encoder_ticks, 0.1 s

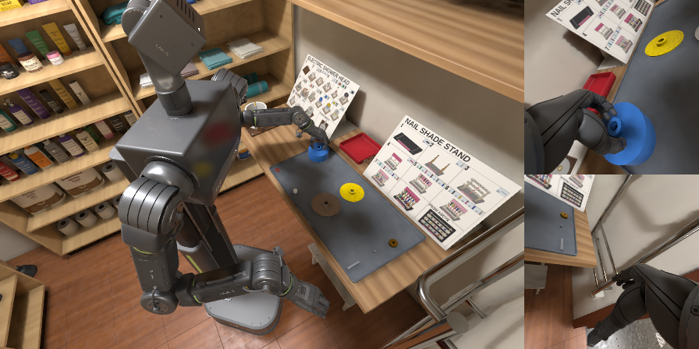R joints -17 18 -9 131 3 -75 19, 381 -199 138, 0 0 -100, 100 0 0, 81, tips 13 -10 103, 18 89 104, 3 90 105, -11 90 102, -24 88 86. L joints -30 29 31 97 50 -48 -20, 320 501 61, 0 0 -100, -99 -13 0, 37, tips 12 -15 104, 20 -64 105, 5 -65 105, -8 -34 55, -18 -33 50. Torso joints 930. Base. Camera 399 -407 925, -26 60 -75, 96 27 -11
1858,2252,1944,3533,2083,1197,2264,81,13,-10,103,18,89,104,3,90,105,-11,90,102,-24,88,86,1712,2381,2398,3157,2618,1498,1822,37,12,-15,104,20,-64,105,5,-65,105,-8,-34,55,-18,-33,50,930,0,0,2048

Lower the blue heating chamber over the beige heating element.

1858,2252,1944,3533,2083,1197,2265,81,13,-10,103,18,89,104,3,90,105,-11,90,102,-24,88,86,1712,2381,2398,3157,2618,1498,1822,29,13,-20,104,20,-59,105,5,-60,105,-9,-34,55,-18,-33,50,930,0,0,2048
